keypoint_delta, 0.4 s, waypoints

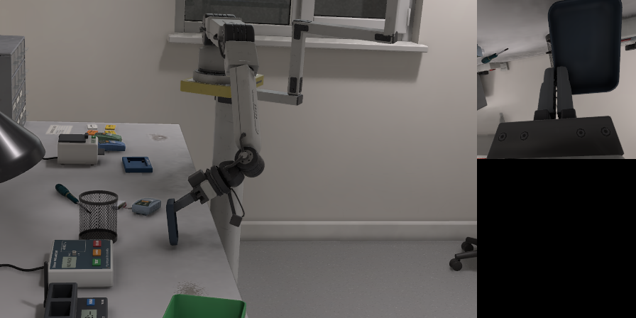R -102 584 1674, -82 57 -6, 3 -6 -100, 2. Camera 666, 2 27 96, 100 -6 0

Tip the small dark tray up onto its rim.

R507522503485474489488477498
